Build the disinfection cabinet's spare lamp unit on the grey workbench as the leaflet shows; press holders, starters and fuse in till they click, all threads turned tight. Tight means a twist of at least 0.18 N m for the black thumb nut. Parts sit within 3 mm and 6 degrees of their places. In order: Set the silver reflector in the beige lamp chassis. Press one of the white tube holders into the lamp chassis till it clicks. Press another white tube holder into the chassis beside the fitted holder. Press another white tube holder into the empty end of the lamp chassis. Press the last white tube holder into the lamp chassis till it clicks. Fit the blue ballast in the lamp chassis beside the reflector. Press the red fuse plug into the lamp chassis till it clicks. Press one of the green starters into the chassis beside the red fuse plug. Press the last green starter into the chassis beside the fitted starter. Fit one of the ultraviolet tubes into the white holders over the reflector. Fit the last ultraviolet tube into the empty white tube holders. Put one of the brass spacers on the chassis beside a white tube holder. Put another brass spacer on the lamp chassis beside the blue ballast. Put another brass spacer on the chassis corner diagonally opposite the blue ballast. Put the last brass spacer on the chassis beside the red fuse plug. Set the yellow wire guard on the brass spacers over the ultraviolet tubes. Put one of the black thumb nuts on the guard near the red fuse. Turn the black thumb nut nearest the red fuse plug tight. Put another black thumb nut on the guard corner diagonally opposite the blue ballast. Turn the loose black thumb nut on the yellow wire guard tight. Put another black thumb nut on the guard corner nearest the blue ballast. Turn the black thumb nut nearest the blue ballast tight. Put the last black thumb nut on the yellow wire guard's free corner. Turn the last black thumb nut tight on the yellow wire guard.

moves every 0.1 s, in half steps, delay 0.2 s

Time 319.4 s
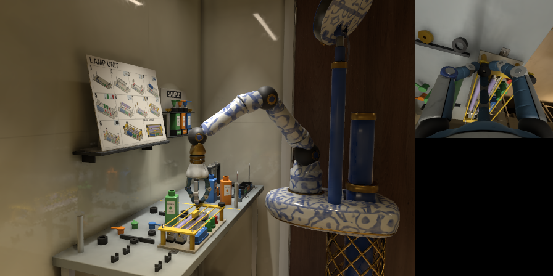C505 R494592564500600501577500436020t500483647i517509646m485510646e564490581

R501500499500608500500i472485481m526483481
R501500499500610500500
R500500500500610500500t500524486e510512470
R499500499500610500500
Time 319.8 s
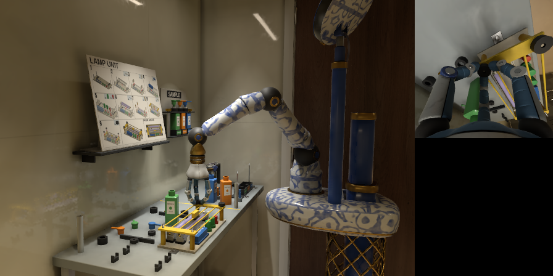C505 R494592564500600501509501400019t500483647i516509646m485509646e566491576

R499500499500608500500
R499500499500608500500e508514469
R499500499500608500500
R499500499500610500500
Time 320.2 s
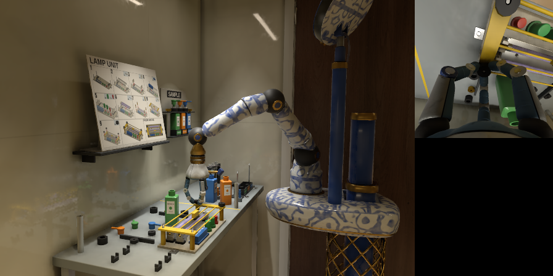C505 R495592564500600501435501424019t500483647i516509646m485509646e568494570

R500500500500610500500
R500500500501610499500e507522470
R499500501500608500500
R497500500500602500500t500521488i474488484m523483483
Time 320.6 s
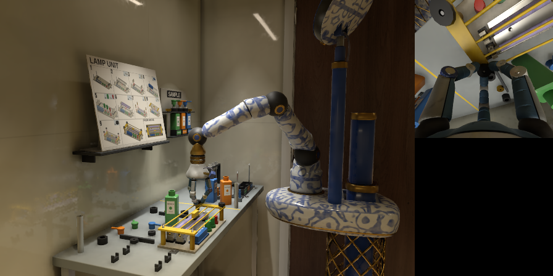C505 R495592564500600501400500493019t500483647i516509646m485509646e569497564

R500500500500594500500t500519490i477490486m520484486e506520475
R499502499500582500500t500521489i474488484m521481484
R499502499501572501500t500523487i471487481m523479481
R497502500500564500500
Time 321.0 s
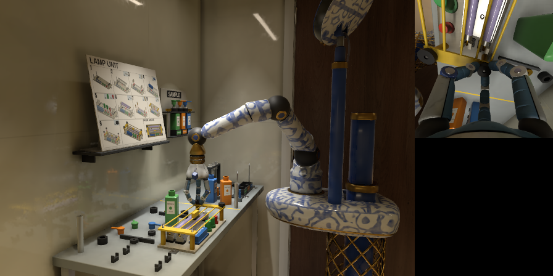C505 R495592564501600501421500562019t500483647i517508646m486511646e571501559

R497502500501556499500i470489481m522477481
R497502500501550499500m521476481
R497502500501546501500e503514486
R497502500501542501500i469491481m520475481
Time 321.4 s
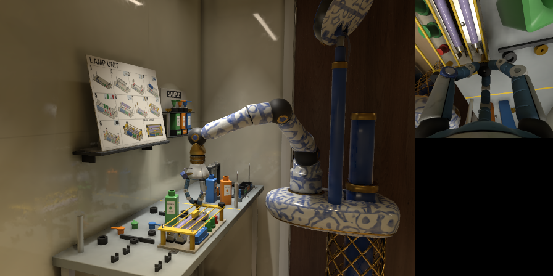C505 R495592564501600501458500591019t500483646i518506646m488513645e571504556

R497502500500536500500
R497502500500532500500i468492481m519473481
R499500501500530500500
R499500501501526501500t501523487m519472481
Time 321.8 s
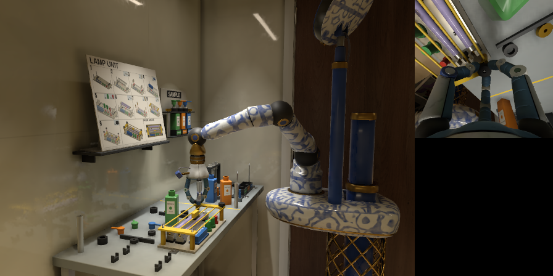C505 R495592564501600501486499599019t500483646i517507646m488513646e572506554

R499502501501522499500
R499500501501514499500t501523487i469493482m518471481
R499500501500506500500
hold
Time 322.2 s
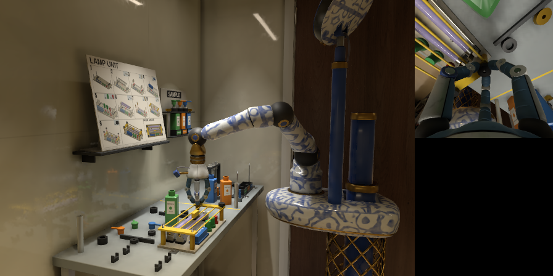C505 R495592564501600501504499600019t500483646i518507646m488512646e572507553

Rt501523486i468494481m518470480
R499502501500504500500t501524486
R499502501500512500500t501524487i468495482
R497500500500522500500t501524487
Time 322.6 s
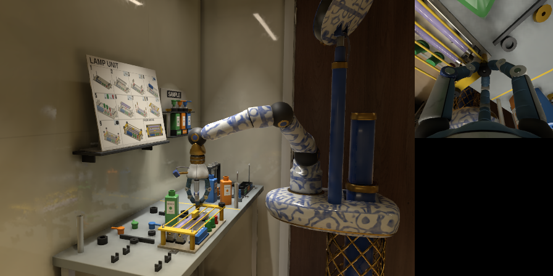C505 R495592564501600501506499600019t500483646i517507646m487511646e572507553

R497500503501530499500t501523487i468492481m521480482e499514490
R501500507501530499500t501521488i469489481m519496490
R506502508501526499500t501519489i471487481m520507493
R510502507501522499500t500519489i474488482m520507492
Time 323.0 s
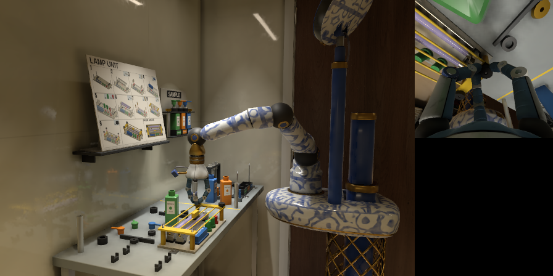C505 R494592563500600500519500598015t500487645i514512646m490488638e572508552

hold
R510502510
hold
Ri475484482
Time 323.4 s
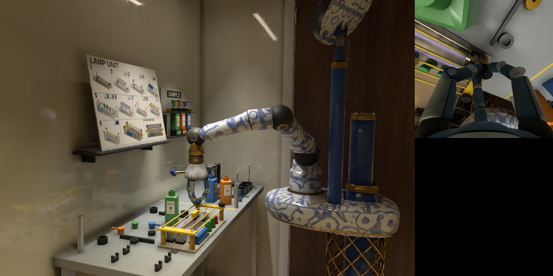C505 R493592563500600500533500594012t500489645i514510646m490490638e572509551

Rt500513492i481487487m514501493
Rt500505498i493496497m505501499
Rt500499500i500501500m500501500
Ri500502500m499502500
R507502507t500500499i500503500m498503501
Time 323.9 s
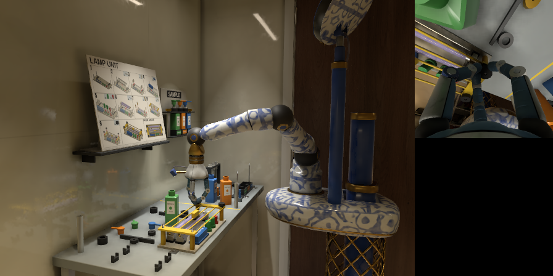C505 R493592563500600500534499594015t500486646i515508646m490488638e572509551

Rt500500499i500503500m498504501
Rt500496499i504504499m493507503
Rt500492500i507505500m489517507
Rt500491500i506503500m487526510
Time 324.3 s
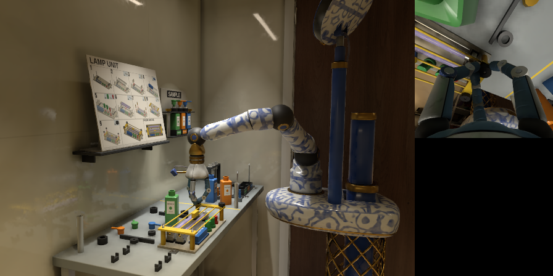C505 R494592563500600501534499594020t500483646i517511646m488487637e572509551

R501502504500500500500t500494501i502501501m486528510
Rt500498501i499499501m489521506
R500496500m497510502
R501494501i499499500m500506502
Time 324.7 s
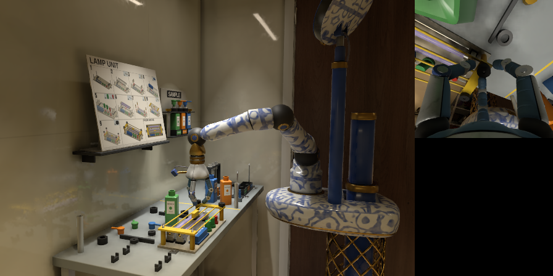C505 R494592564501600501534499594037t500474646i523514646m476512646e572509551

R501486501m502502501
R500474500500498500500m504496500
R500464500500490500500m504494499
R501462499500480500500m503494499
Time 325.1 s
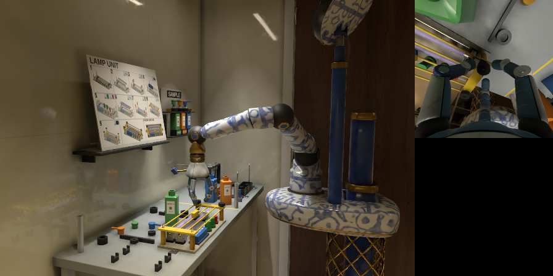C505 R494589564500600501534499594039t500475647i521513647m475519648e572508551

R503474500500462500500
R504490499500444500500m501498499e503488508
R504500499500432500500
R506502497500426500500
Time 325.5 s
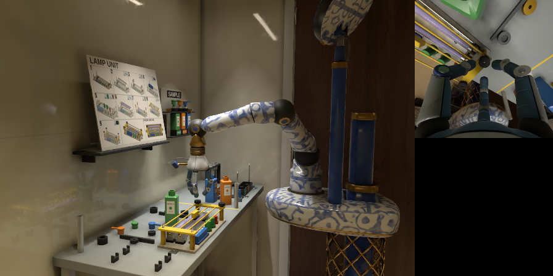C505 R495583564500600501514499599035t500475647i521513647m478513647e574504553

R504504499500422500500
R504504499500422500500
R506504497500424500500e503486511
R506504497500428500500
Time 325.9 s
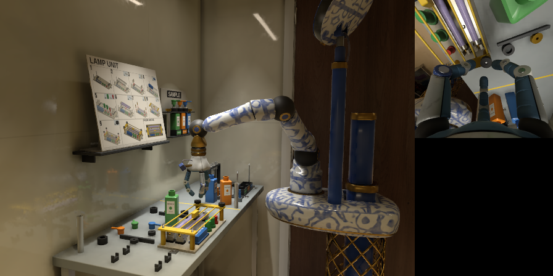C505 R496584563500600501460499592034t500475647i521513647m479512646e574501556

R506500497500434500500
R506494497499446501500
R510482496500464500500
R514474494500480500500
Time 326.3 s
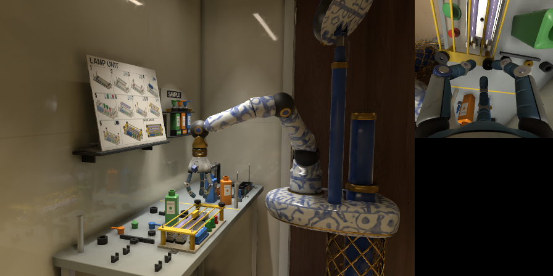C505 R497585563500600501421499561034t500475647i521513647m479512646e574498559

R510480496500490500500
hold
hold
hold
